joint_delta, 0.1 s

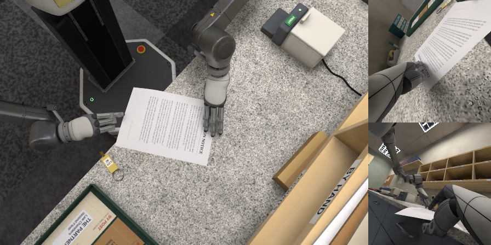R joints -27 47 -38 104 -5 43 37, 295 -196 11, 35 77 -53, 54 30 79, 24, tips 14 23 134, 16 78 135, 7 47 80, -11 44 72. L joints 52 43 -94 116 17 -55 42, 505 60 1, 15 23 -96, -49 86 13, 40, tips 30 -105 100, 28 -156 104, 4 -167 109, -19 -157 105. Torso joints 850. Camera 623 -233 953, -15 17 -97, 75 66 -1

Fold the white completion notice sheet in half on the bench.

R500500500500500499500501t500499500i500500500m500500500r500501500 L501499499499503497500499t500500500i501501500m501502502r500500500
